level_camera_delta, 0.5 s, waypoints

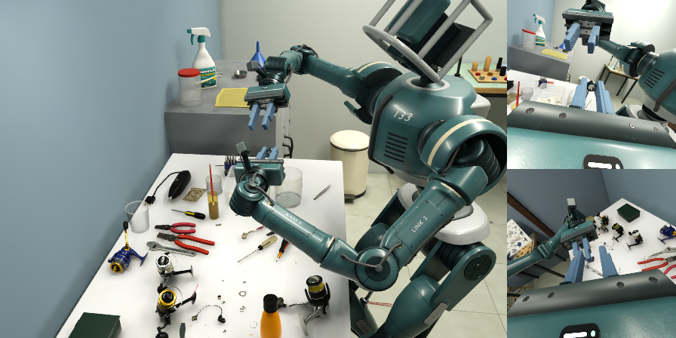R 2 483 1094, -26 43 -86, -90 23 38, 28. L 28 538 1042, 27 -4 96, 96 -11 -28, 17. Base. Camera 1609, -1 49 87, 100 2 0

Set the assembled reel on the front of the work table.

R500501500500500500497 L423427426548506450483 B500500500
